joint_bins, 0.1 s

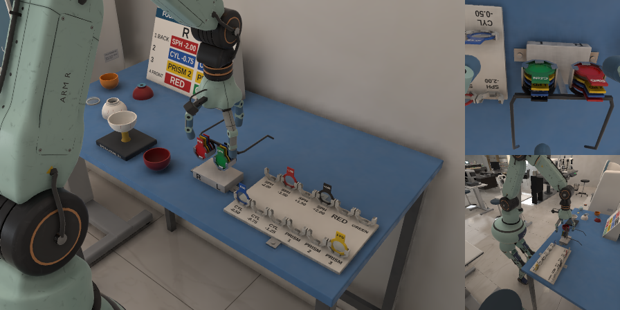R joints 3 14 110 4 46 -59, 443 -16 139, 5 3 -100, 59 80 6, 116, tips 0 -67 148, 56 32 148, -57 33 148. Torso joints 270. Base. Camera -292 -488 688, 70 42 -57, 50 -86 -2

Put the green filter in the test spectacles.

127 118 134 128 132 130 255 128 128 128 128 128 128 128 128 128 128 128 128 128
